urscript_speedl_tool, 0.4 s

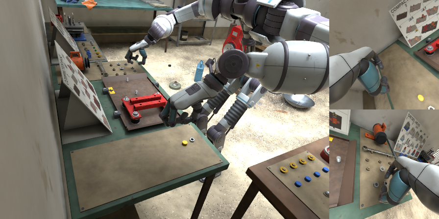R -124 564 1301, 0 100 0, -99 0 11, 16, tips 24 33 133, 26 84 135, 9 54 93. L 100 433 540, -1 100 0, 93 0 37, 16, tips 24 -33 133, 26 -84 135, 9 -54 93. Base. Camera 608, 7 57 82, 99 -12 0

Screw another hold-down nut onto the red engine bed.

speedl(in_tool([0.010, -0.001, 0.013, 0.00, 0.00, 0.02]), a=5) # right
rq_move(223) # right
set_thumb([0.000, 0.000, 0.000]) # right
set_index([0.000, 0.000, 0.000]) # right
set_middle([0.000, 0.000, 0.000]) # right
speedl(in_tool([0.000, 0.000, 0.000, 0.00, 0.00, 0.00]), a=5) # left
rq_move(221) # left
set_thumb([0.000, 0.000, 0.000]) # left
set_index([0.000, 0.000, 0.000]) # left
set_middle([0.000, 0.000, 0.000]) # left
set_base([0.000, 0.000, 0.000])
